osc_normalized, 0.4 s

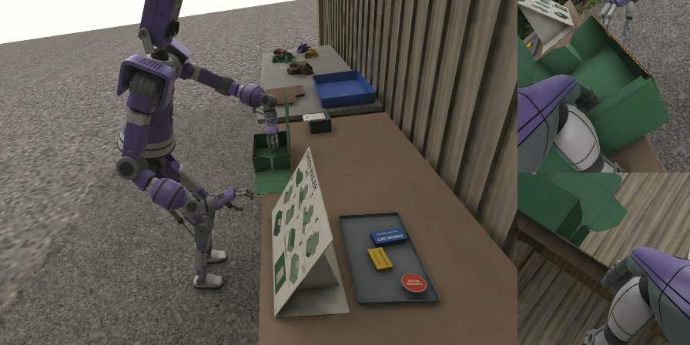R 346 -268 728, 72 21 -67, 64 19 75, 64, tips 15 11 125, 21 93 126, 4 87 125, -13 90 122. L 470 93 798, 1 2 -100, -3 100 2, 77, tips 15 -1 124, 21 -92 125, 4 -93 125, -13 -93 121. Base. Camera 541 -1317 1532, -9 84 -53, 99 3 -13

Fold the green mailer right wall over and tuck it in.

[0.050, 0.003, -0.009, 0.001, -0.012, 0.000, -0.45, 0.000, 0.000, 0.000, 0.001, -0.019, 0.002, 0.006, 0.003, 0.000, 0.000, 0.000, 0.000, 0.000, 0.000, 0.000, 0.000, 0.000, 0.000, -0.64, 0.000, 0.000, 0.000, 0.000, 0.000, 0.000, 0.000, 0.000, 0.000, 0.000, 0.000, 0.000, 0.000, 0.000, 0.000]
